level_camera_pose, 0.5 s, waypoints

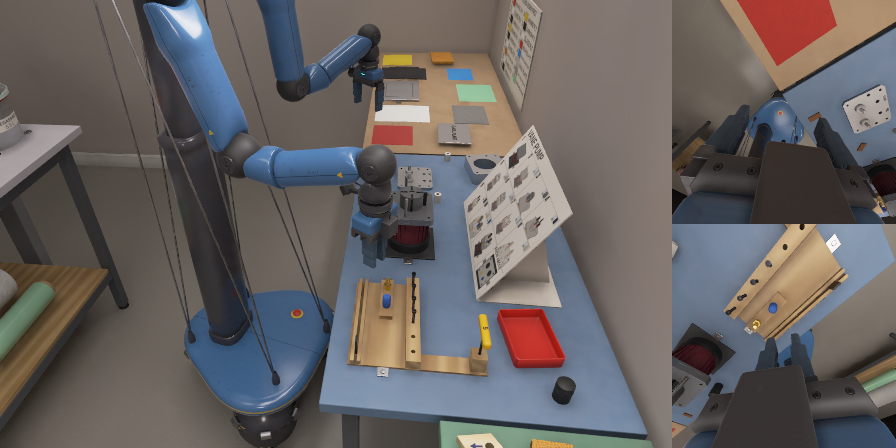R 64 664 794, 0 100 0, -65 0 -76, 22. L 94 648 1604, 0 100 0, 65 0 -76, 94. Base. Camera 1650, -2 59 81, 100 3 0
R516666448500600500435500424022 L524662651500600500565500424094 B500500500

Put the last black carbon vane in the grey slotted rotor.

R507679425500600500400500498022 L523662651
